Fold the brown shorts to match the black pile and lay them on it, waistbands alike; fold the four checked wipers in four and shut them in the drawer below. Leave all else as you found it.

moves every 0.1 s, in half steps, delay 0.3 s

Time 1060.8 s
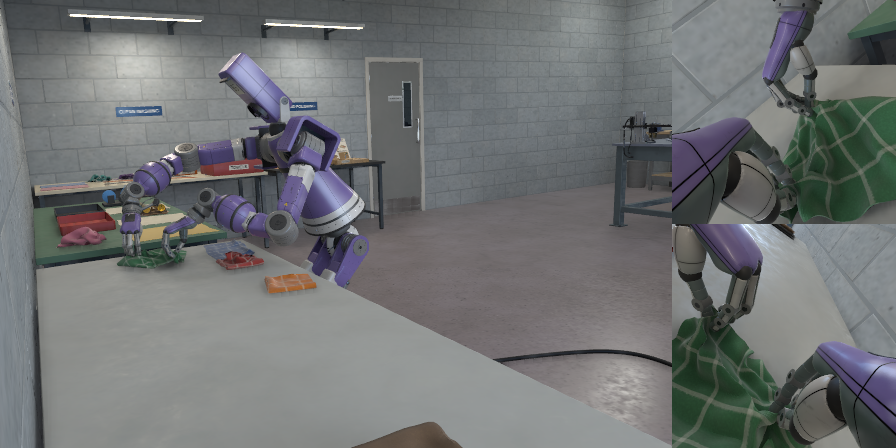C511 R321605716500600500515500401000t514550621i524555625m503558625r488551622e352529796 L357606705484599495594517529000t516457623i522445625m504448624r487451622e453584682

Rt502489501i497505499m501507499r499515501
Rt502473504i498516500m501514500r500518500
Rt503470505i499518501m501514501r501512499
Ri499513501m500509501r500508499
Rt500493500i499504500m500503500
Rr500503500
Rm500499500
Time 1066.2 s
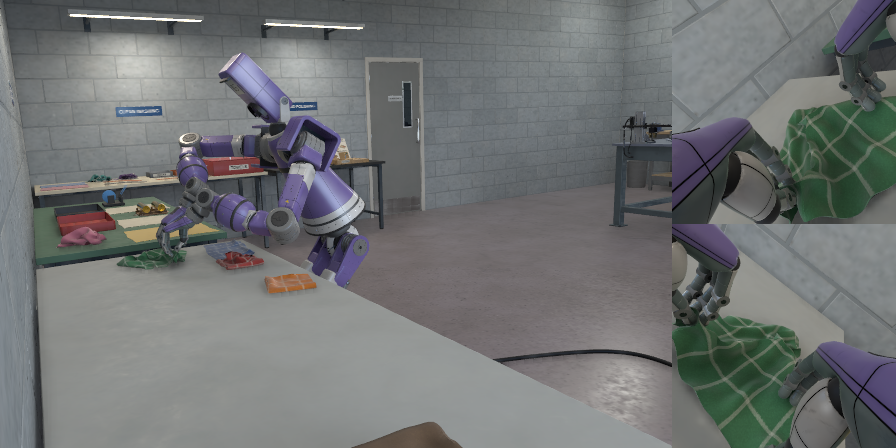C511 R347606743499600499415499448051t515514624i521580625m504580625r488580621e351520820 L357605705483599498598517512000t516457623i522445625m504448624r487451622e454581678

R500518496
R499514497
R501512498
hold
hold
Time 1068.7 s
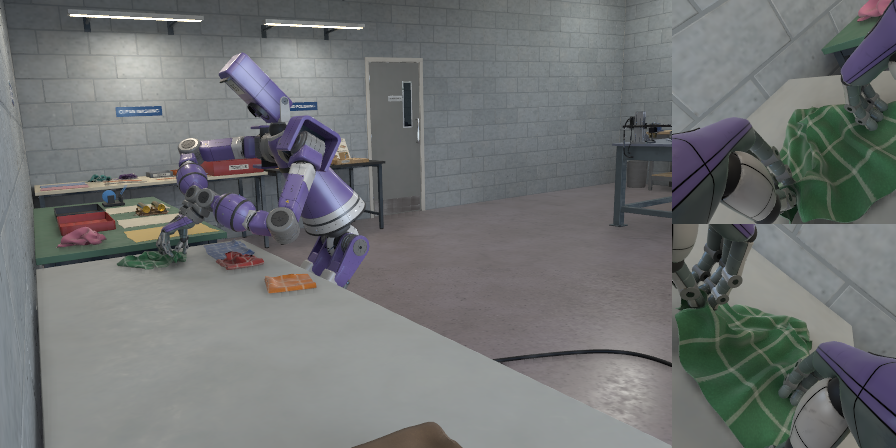C511 R347613741499600500415499448051t515514624i521580625m504580625r488580621e351526817 L357605705483599498598517512000t516457623i522445625m504448624r487451622e455581678

R502506501t502528491i500481496m500489498r500494500
R502506501t501513496m500491499r500492500
Rt499499502i500496500r500492500
R502506501t499495503i500498500m500497501r500493500
R502508501498500499500t499493504i500499501r500495500
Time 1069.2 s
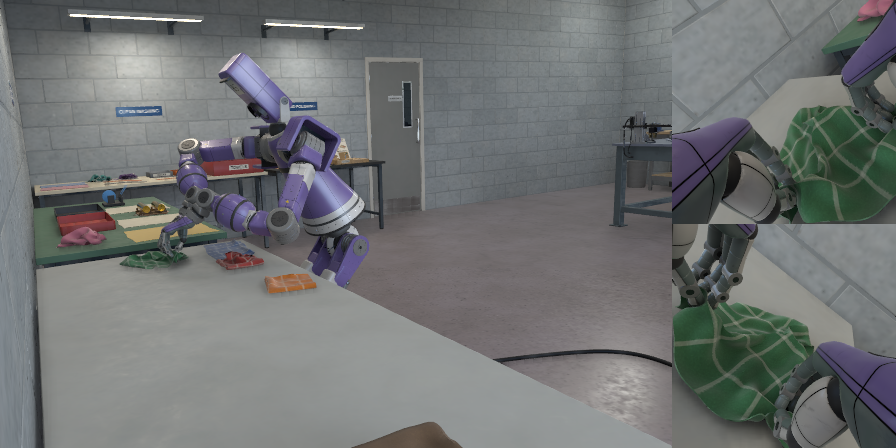C511 R347614742499600500415499448002t517546617i521561623m504567623r488569621e351526817 L357605706483599498598517512000t516457623i522445625m504448624r487451622e455581678

Rt499492503i500501501m500499501r500496500
Rt499496502i500500501m500499501r500497500
Rt499497501i500501501r500497500
Rt500504499i500498500m500498501
R504508502500498500500t501512496i500493498m500496500
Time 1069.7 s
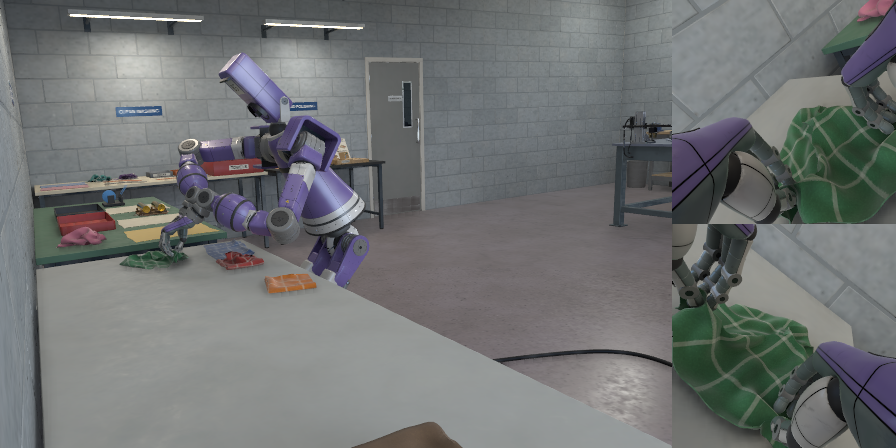C511 R347613741498600499415498448007t516539622i521559623m504562623r488561622e351527817 L357605706483599498598517512000t516457623i522445625m504448624r487451622e455581678

Rt502521491i499488496m501493498r500499500
R503506504500500500500t503521490i499487495m501493498r500498500
Rt503521490i499486495m500494498r500498500
Rt503520490i500484494m500494498r500498500
R500508500500500500500t503521490m500493498r500498500
R502508501499500502500t503521489i499483493m500493497r500497500
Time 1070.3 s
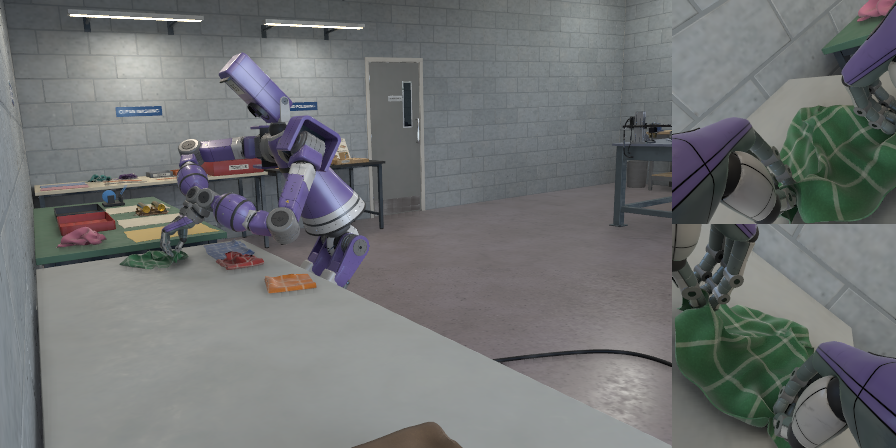C511 R347613741497600498415497447000t516545620i520558624m505558623r488558621e351527818 L357605706483599498598517512000t516457623i522445625m504448624r487451622e455581678

Rt503522488i498483493m500492497
Ri499482493r500498500
R499508502
Rt504523488m501492497r500498500
R499506502r500498500
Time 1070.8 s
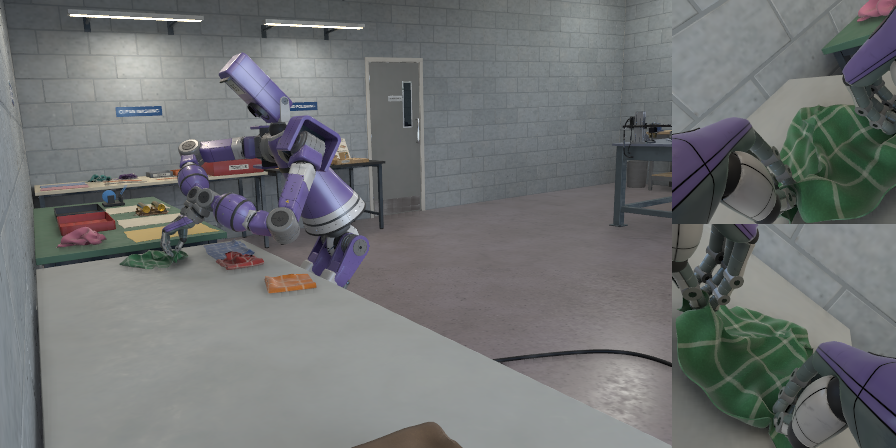C511 R347613741496600497415495447000t515546620i520557624m504556624r488555622e351527818 L357605706483599498598517512000t516457623i522445625m504448624r487451622e455581678

Rm501491497
Ri497489495
hold
Rr500499500
Rt505520489i497488494
R498500504 L500498500
R495492504499500502500 L502492501500498500500
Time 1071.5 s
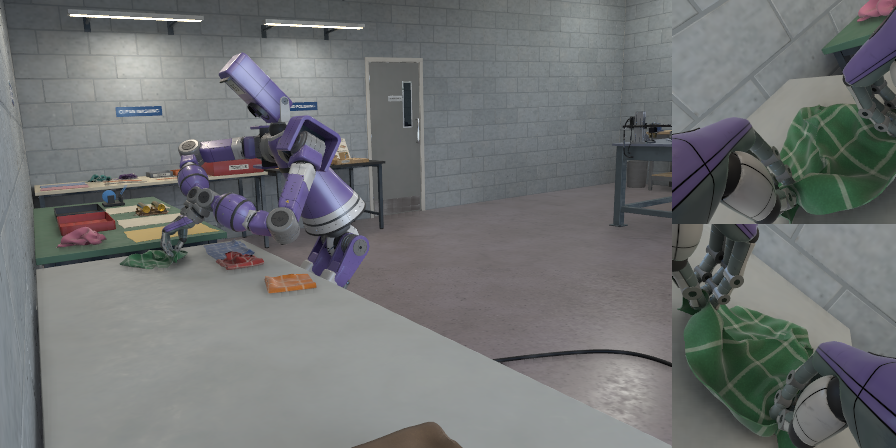C511 R347613741496600498415495447000t514549619i522550623m504556624r488552622e351527818 L357605706483598498598517512000t516457623i522445625m504448624r487451622e455581678

R492478507498500504500i501486494 L504486502500494500500
R488462509497502505500m501489495 L506480501502492501500
R486454508496502507500t507519490r500499500 L504472500502492501500
R485450507496500507500i497493496m501489495e504470523 L504468500499492502500
R485448507496498507500t504513493r500498500e504466525 L503464499498492504500
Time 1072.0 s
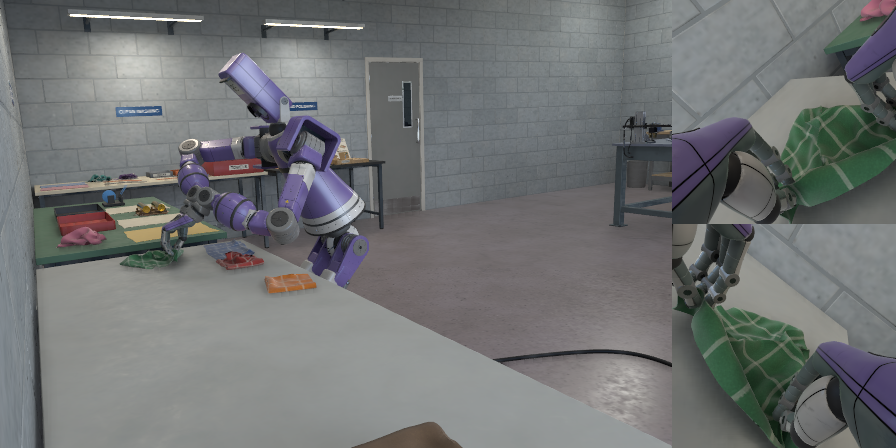C511 R346610742494600497415494447000t512552618i522548622m504557625r487552622e351525821 L357603706483598497597517514000t516457623i522445625m504448624r487451622e454581678

R485448506496498507500e505470523 L501464498498492504500
R489468503497500505500i497491496r500501500 L499476497
Ri498490495r500501500 L498490499
R500502500 L500500500500500500500
Rt506512492i501491496m502491496
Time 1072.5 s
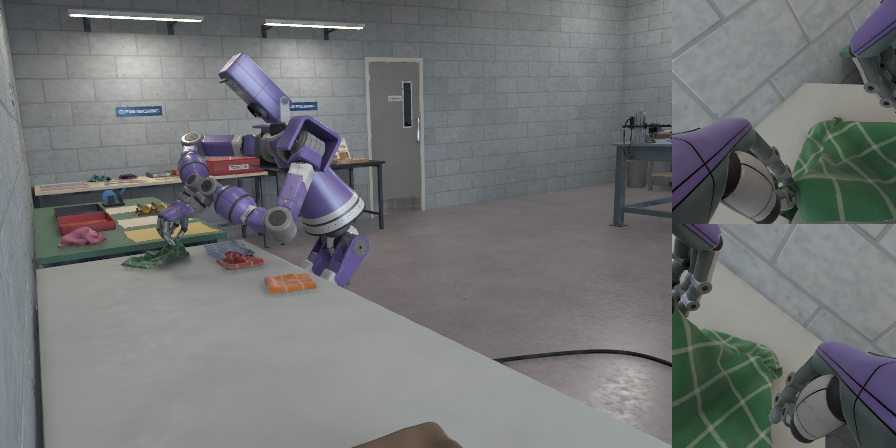C511 R342596744488599493416486448000t514557617i522546622m504553624r487550622e353518827 L358594705480598496596520521000t516457623i522445625m504448624r487451622e452580678

R500500500t505506496i503497500m502494497
Rt503500499i503501502m501496498 L500500500
R498496504496500498500t502498501i502502503m501497499r500501500 L500496500
R500492509490502497500t500490503i502504503m500501500r500503500 L500490500499500502500
R500488513485504494500t499481505i502510504m500506501r500508500 L500480500500498504500
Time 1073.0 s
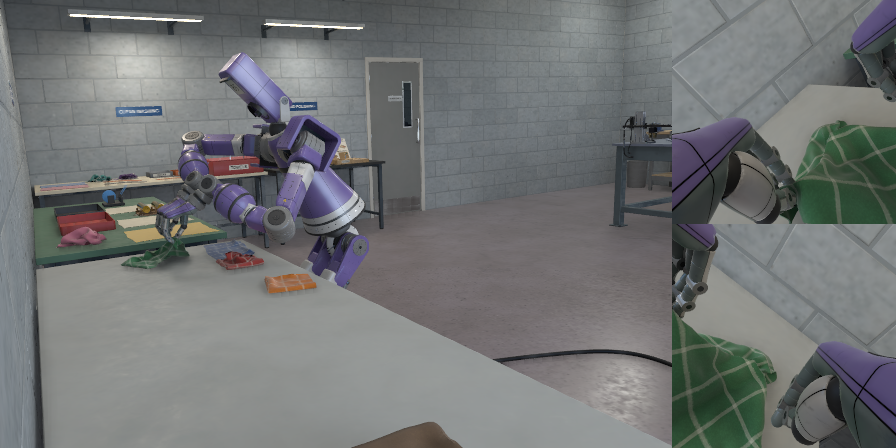C511 R341596744487599493416485448000t513556616i521545622m503553624r487551622e353518827 L358593705480598495596520521000t516457623i522445625m504448624r487451622e452580678

R499484518481506492500t498483505i503512503m500504501r500504500 L502474501499496506500
R498480520478506490500t498479505i501512503m501509502r500507500 L501470503498498508500
R498480520474506488500t498485504i502511502m500503501r500501500 L499466502498498508500
R500480521473506487500t500491501i500509501m501505500r500505500 L500462500498496508500
R500480521472508489500t501497501i500505501m501501500r500502500 L502458501498496508500
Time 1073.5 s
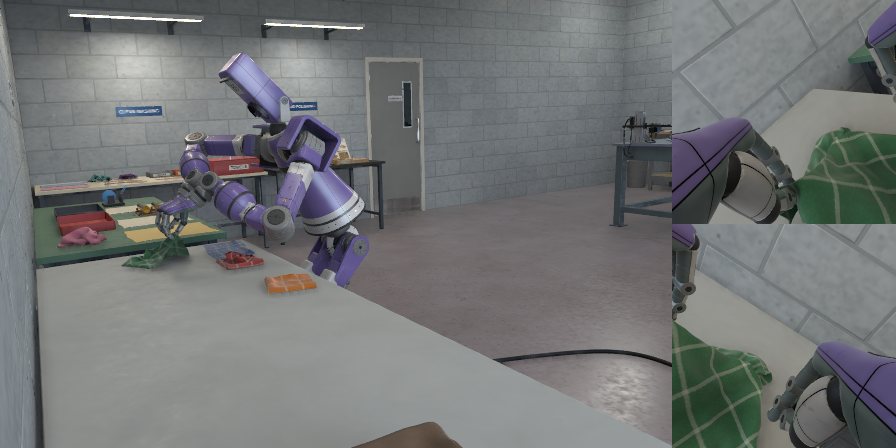C511 R341593747492598481413484453000t513544619i524554627m503556625r487557622e356520838 L358589705477597494594524523000t516457623i522445626m504448624r487451622e451580678

R500482521474508490500t501494501i499508500m501507500r500507500 L500458500497498505500
R499484518474506488500t501497501i499509500m500503500r500503500e529508548 L500458500497498505500
R500486516473506487500t501496501i499506499m500505500r500504500e529508543 L500458500498496508500
R502488517473508487500t501499501i499505499m500501500r500501500e530512541 L500456500498496508500
R503490515474508488500t501496501i499505497m500504500r500504500e528514536 L500454500498498508500
